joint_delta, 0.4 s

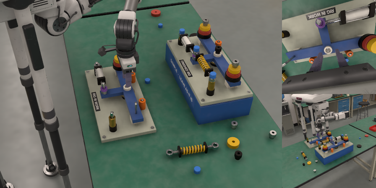R joints -11 99 83 137 79 87 68, 408 -276 898, 0 0 -100, 25 97 0, 42. Torso joints 587. Base. Camera -87 -1272 1837, 36 65 -67, 87 -49 -1

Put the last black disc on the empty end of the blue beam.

R366509415518431548565538 B500500500
